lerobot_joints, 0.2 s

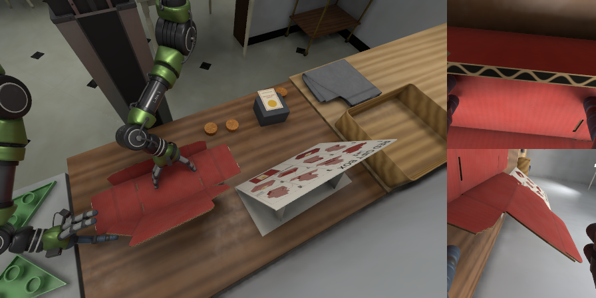R joints 29 11 54 51 -77 -131, 498 -209 107, 21 98 -4, -24 9 97, 126, tips 0 -75 145, 12 74 146, -12 74 147. L joints -46 -2 78 -37 -95 -35, 394 27 17, 32 -3 -95, 1 100 -3, 126, tips 0 76 146, 12 -75 146, -12 -74 147. Torso joints 760. Base. Camera 700 57 736, -41 23 -88, 43 90 3
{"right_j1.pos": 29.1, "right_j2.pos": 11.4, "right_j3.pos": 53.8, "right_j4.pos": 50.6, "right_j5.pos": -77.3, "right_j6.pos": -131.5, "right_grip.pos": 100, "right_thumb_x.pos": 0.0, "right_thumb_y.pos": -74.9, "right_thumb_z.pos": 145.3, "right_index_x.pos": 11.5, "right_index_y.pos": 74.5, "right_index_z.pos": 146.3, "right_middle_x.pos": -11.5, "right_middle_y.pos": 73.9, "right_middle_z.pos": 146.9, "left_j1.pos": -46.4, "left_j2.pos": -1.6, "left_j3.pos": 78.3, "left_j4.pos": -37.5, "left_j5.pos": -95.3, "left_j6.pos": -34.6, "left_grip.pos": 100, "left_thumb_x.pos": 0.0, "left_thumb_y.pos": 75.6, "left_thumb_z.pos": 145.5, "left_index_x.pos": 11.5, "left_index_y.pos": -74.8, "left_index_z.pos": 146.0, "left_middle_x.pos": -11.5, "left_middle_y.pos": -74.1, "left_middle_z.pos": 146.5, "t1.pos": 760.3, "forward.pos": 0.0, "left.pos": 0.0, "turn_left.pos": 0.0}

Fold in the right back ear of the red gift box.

{"right_j1.pos": 27.4, "right_j2.pos": 2.9, "right_j3.pos": 61.9, "right_j4.pos": 56.0, "right_j5.pos": -69.8, "right_j6.pos": -135.8, "right_grip.pos": 100, "right_thumb_x.pos": 0.0, "right_thumb_y.pos": -75.6, "right_thumb_z.pos": 145.5, "right_index_x.pos": 11.5, "right_index_y.pos": 73.9, "right_index_z.pos": 145.9, "right_middle_x.pos": -11.5, "right_middle_y.pos": 73.3, "right_middle_z.pos": 146.9, "left_j1.pos": -46.0, "left_j2.pos": -1.4, "left_j3.pos": 75.6, "left_j4.pos": -37.4, "left_j5.pos": -93.8, "left_j6.pos": -33.6, "left_grip.pos": 94, "left_thumb_x.pos": 0.0, "left_thumb_y.pos": 69.6, "left_thumb_z.pos": 148.5, "left_index_x.pos": 11.5, "left_index_y.pos": -45.7, "left_index_z.pos": 153.1, "left_middle_x.pos": -11.5, "left_middle_y.pos": -74.1, "left_middle_z.pos": 146.5, "t1.pos": 759.1, "forward.pos": -0.1, "left.pos": 0.0, "turn_left.pos": 0.0}
